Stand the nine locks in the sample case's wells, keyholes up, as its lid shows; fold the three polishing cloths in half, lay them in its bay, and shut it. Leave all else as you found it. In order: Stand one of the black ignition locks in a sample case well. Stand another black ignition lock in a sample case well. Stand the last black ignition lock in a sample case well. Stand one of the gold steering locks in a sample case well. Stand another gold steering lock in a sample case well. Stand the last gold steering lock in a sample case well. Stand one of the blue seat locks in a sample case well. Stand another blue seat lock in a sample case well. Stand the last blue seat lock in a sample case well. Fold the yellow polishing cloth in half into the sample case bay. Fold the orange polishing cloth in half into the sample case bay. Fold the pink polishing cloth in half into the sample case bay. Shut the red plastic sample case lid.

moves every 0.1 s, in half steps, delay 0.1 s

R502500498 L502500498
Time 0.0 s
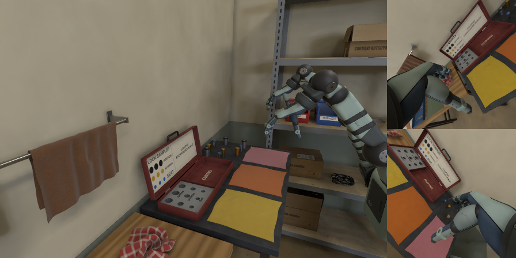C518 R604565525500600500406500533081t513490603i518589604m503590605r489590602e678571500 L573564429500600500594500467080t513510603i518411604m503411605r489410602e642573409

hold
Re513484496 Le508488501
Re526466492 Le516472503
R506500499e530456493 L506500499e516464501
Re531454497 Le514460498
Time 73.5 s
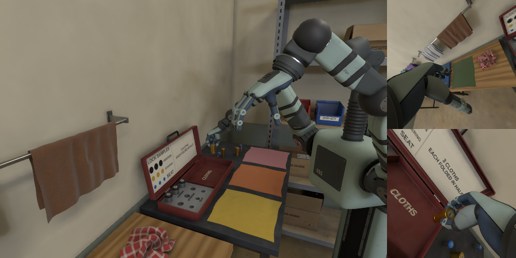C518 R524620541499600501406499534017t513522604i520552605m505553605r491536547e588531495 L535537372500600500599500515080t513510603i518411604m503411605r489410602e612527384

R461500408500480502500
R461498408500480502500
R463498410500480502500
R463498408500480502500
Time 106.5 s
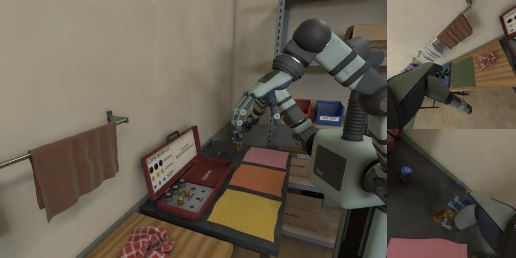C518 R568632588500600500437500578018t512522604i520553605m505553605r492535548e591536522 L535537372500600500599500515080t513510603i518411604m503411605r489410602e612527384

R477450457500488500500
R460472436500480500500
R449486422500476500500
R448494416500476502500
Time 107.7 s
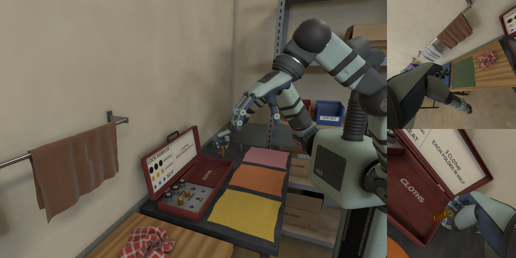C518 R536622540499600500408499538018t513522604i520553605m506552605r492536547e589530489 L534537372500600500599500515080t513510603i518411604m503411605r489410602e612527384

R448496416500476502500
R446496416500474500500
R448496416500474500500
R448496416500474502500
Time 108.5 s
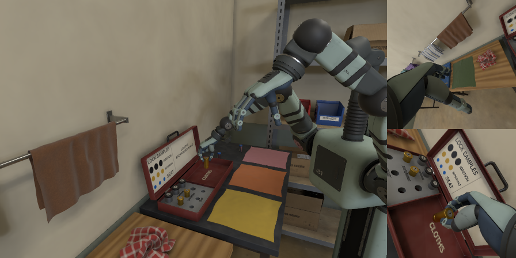C518 R511622503498600499400498500018t513522604i520553605m506552605r492536547e586535475 L535537371500600500599500515080t513510603i518411604m503411605r489410602e612526384

R450494424500478502500e485512504
R457496432500478502500e484510511
R463498443500478502500e480514509
R471508454500484502500e478520500
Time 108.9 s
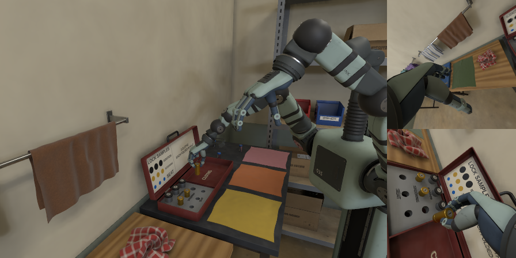C518 R500621487498600498402497483018t513522604i520553605m506552605r492536547e583537476 L535537371500600500599500515080t513510603i518411604m503411605r489410602e612527384

R481524468500492502500
R489536480
R497540493500500500500
R502536498
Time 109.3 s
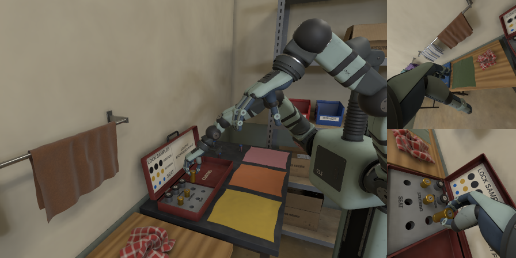C518 R496627480497600499403497477018t513522604i520553605m506552605r492536547e578542475 L535537371500600500599500515080t513510603i518411604m503411605r489410602e612527384

R504530501
R504522501
R502514500
R502506500
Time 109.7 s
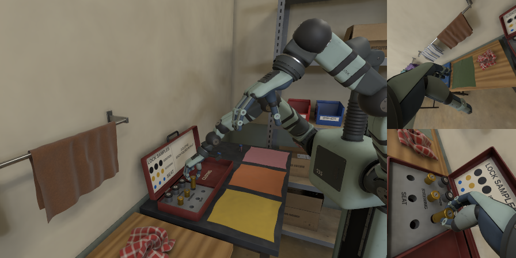C518 R496634480497600498403497477018t513522604i520553605m506552605r492536547e576545475 L535537371500600500599500515080t513510603i518411604m503411605r489410602e612527384

hold
R502498500
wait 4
R502498502
hold
hold
hold
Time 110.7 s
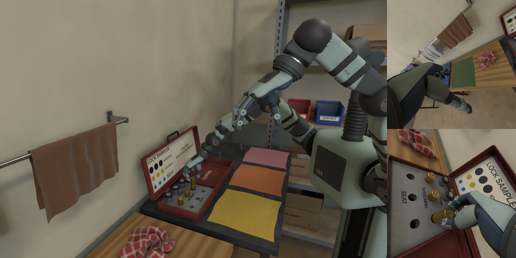C518 R496635481497600498403497477018t513522604i520553605m506552605r492536547e575545475 L535537371500600500599500515080t513510603i518411604m503411605r489410602e612527384

R502500500502500502500
hold
R502502500
R502504500
R502504500
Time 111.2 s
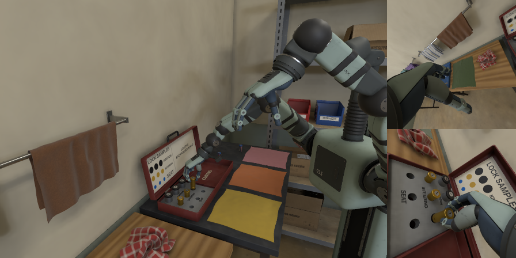C518 R496635481496600499403496477018t513522604i520553605m506552605r492536547e575546474 L535537371500600500599500515080t513510603i518411604m503411605r489410602e612527384

R502504500
R502504500
R502504500
R502504500
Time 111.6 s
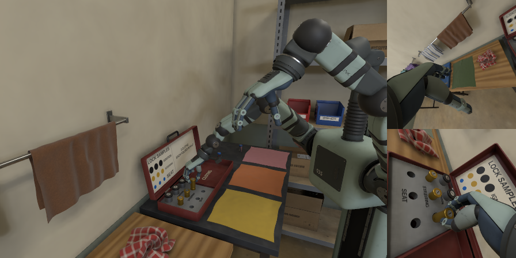C518 R496637481496600499403496477018t513522604i520553605m506552605r492536547e574547474 L535537371500600500599500515080t513510603i518411604m503411605r489410602e612527384

R502506500
hold
hold
hold
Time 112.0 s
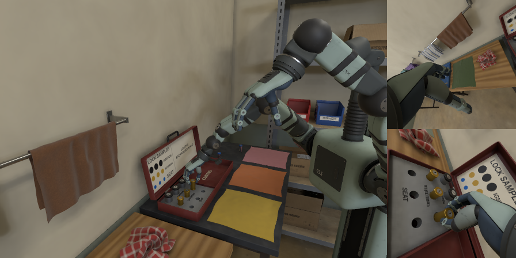C518 R496638481496600499403496477018t513522604i520553605m506552605r492536547e574547474 L535537371500600500599500515080t513510603i518411604m503411605r489410602e612527384

R504500499
R504502499
R502508500
R502512500
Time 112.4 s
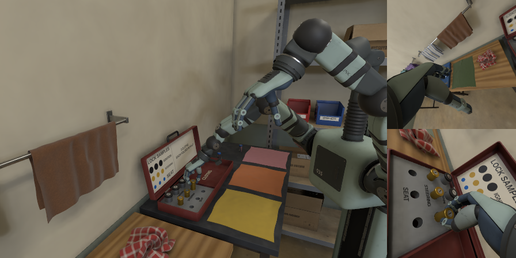C518 R496639481496600499403496477018t513522604i520553605m506552605r492536547e574547474 L535537371500600500599500515080t513510603i518411604m503411605r489410602e612527384

R502512500
R502510500
R502508500
R502504500
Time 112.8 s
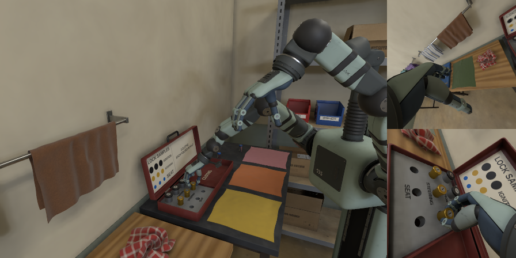C518 R496642481496600499403496477018t513522604i520553605m506552605r492536547e572549474 L535537371500600500599500515080t513510603i518411604m503411605r489410602e612527384

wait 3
R502500498t500509498i500495499m499495498
Rt500503500i500498500m500498500
R502500500t500499500i500501500m500501500
hold
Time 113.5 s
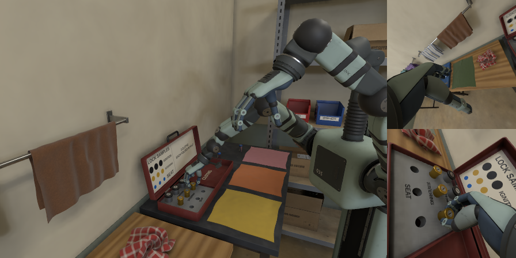C518 R496642480496600499403496477018t513522604i521553605m505552605r492536547e572549474 L535537371500600500599500515080t513510603i518411604m503411605r489410602e612527384

Rt500499500i499501500m500501500
Ri500501500m500501500
Rt500497500i500503500m500503500
Rt500494500i500508500m500509500r500499502
Rt500493500i500509500m500510500r500499504
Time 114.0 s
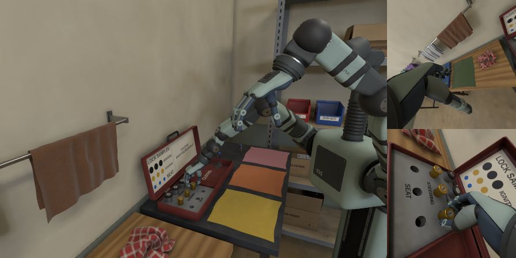C518 R496642481496600499403496477022t512520604i520555606m505555605r492536547e572549474 L535537371500600500599500515080t513510603i518411604m503411605r489410602e612527384

Rt500496500r500500505
Rr500499505
Rr500499504
Rr500499503
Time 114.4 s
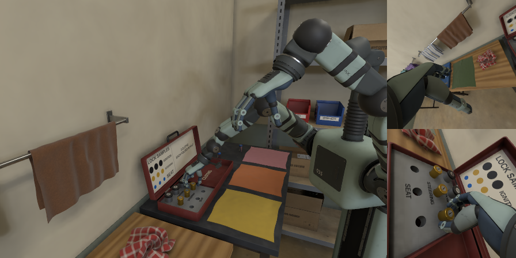C518 R496642481496600499403496477037t512514604i520564606m505564606r492535552e572549474 L535537371500600500599500515080t513510603i518411604m503411605r489410602e612527384

hold
Rr500500501
Rr500500501
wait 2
R502490500
R502480500
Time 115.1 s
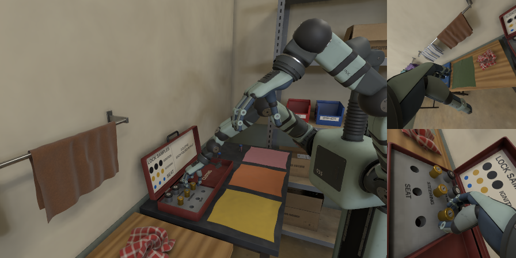C518 R496642481496600499403496477038t512514604i520564606m505564606r492534555e572549474 L535537371500600500599500515080t513510603i518411604m503411605r489410602e612527384

R504464501
R506452503
R508446514500502500500
R515448529500508500500
